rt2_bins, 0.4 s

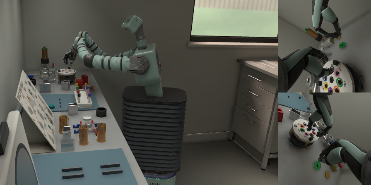R 645 -218 145, 0 0 -100, 77 64 0, 0, tips 14 34 105, 18 44 105, 3 44 104. L 646 -112 139, 9 9 -99, -89 46 -4, 27, tips 13 -20 105, 20 -59 105, 5 -59 105. Base. Camera -24 2100 713, 5 -95 -32, -99 -8 6

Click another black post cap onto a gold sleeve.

0 129 192 124 128 128 128 255 128 128 128 128 128 128 128 128 128 131 200 134 125 131 127 170 128 128 128 128 128 128 128 128 128 128 128 128
